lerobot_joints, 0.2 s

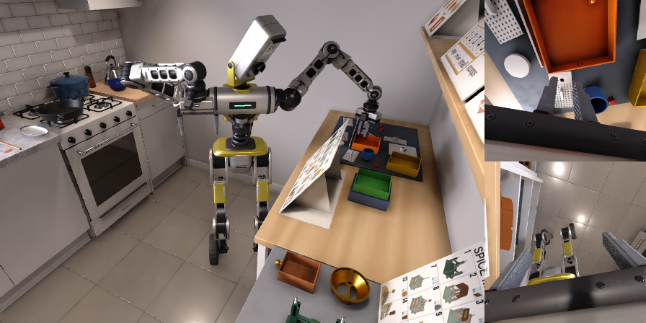R joints 137 44 -106 107 -54 97 -119, 364 -173 1185, 0 0 -100, 0 -100 0, 110. L joints 37 142 -91 98 -42 55 62, 37 622 992, 4 -6 -100, 83 55 0, 24. Torso joints 429. Base. Camera 1286 -83 1632, -84 6 -53, 7 100 0
{"right_j1.pos": 136.7, "right_j2.pos": 43.6, "right_j3.pos": -106.2, "right_j4.pos": 106.7, "right_j5.pos": -53.6, "right_j6.pos": 97.2, "right_j7.pos": -119.4, "right_grip.pos": 100, "left_j1.pos": 36.6, "left_j2.pos": 141.9, "left_j3.pos": -91.2, "left_j4.pos": 98.5, "left_j5.pos": -42.5, "left_j6.pos": 55.1, "left_j7.pos": 62.3, "left_grip.pos": 22, "t1.pos": 429.0, "forward.pos": 0.0, "left.pos": 0.0, "turn_left.pos": 0.0}

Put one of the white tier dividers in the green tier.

{"right_j1.pos": 136.8, "right_j2.pos": 43.5, "right_j3.pos": -106.2, "right_j4.pos": 106.7, "right_j5.pos": -53.6, "right_j6.pos": 97.2, "right_j7.pos": -119.4, "right_grip.pos": 100, "left_j1.pos": 39.9, "left_j2.pos": 143.1, "left_j3.pos": -99.8, "left_j4.pos": 93.2, "left_j5.pos": -41.0, "left_j6.pos": 54.6, "left_j7.pos": 62.0, "left_grip.pos": 22, "t1.pos": 428.4, "forward.pos": 0.0, "left.pos": 0.0, "turn_left.pos": 0.0}
